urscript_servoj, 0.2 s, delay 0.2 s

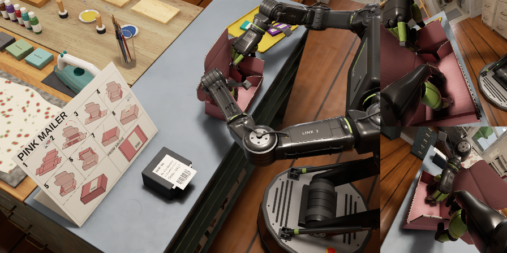R joints 44 41 -35 115 -111 77 172, 454 -121 959, 9 8 -99, 52 85 11, 29, tips 16 16 107, 16 77 107, 6 43 74, -11 42 64, -22 39 57. L joints 76 22 -86 77 108 -67 -39, 462 4 882, -20 7 -98, 1 100 7, 45, tips 15 -17 125, 21 -77 126, 4 -77 125, -13 -78 122, -28 -80 109. Torso joints 410. Base. Camera 341 942 1955, 18 -59 -79, -96 -28 -1
servoj([0.7656, 0.7233, -0.6122, 2.0134, -1.9314, 1.3381, 3.0056]) # right
rq_move(179) # right
set_thumb([0.016, 0.016, 0.107]) # right
set_index([0.016, 0.077, 0.107]) # right
set_middle([0.006, 0.043, 0.074]) # right
set_ring([-0.011, 0.042, 0.064]) # right
set_little([-0.022, 0.039, 0.057]) # right
servoj([1.3343, 0.3868, -1.4972, 1.3358, 1.8813, -1.1636, -0.6890]) # left
rq_move(135) # left
set_thumb([0.015, -0.017, 0.125]) # left
set_index([0.021, -0.077, 0.126]) # left
set_middle([0.004, -0.077, 0.125]) # left
set_ring([-0.013, -0.078, 0.122]) # left
set_little([-0.028, -0.080, 0.109]) # left
set_torso([0.410])
set_base([0.000, 0.000, 0.0000])

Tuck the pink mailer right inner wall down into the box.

servoj([0.6017, 0.9039, -0.4863, 2.0221, -1.7805, 1.2451, 2.8622]) # right
rq_move(195) # right
set_thumb([0.020, 0.022, 0.104]) # right
set_index([0.016, 0.076, 0.108]) # right
set_ring([-0.010, 0.039, 0.065]) # right
set_little([-0.021, 0.039, 0.061]) # right
servoj([1.3220, 0.3652, -1.5170, 1.3104, 1.8801, -1.1822, -0.6929]) # left
rq_move(109) # left
set_thumb([0.015, -0.016, 0.124]) # left
set_index([0.021, -0.077, 0.125]) # left
set_middle([0.004, -0.097, 0.128]) # left
set_ring([-0.013, -0.082, 0.123]) # left
set_torso([0.409])
set_base([0.000, 0.000, 0.0009])
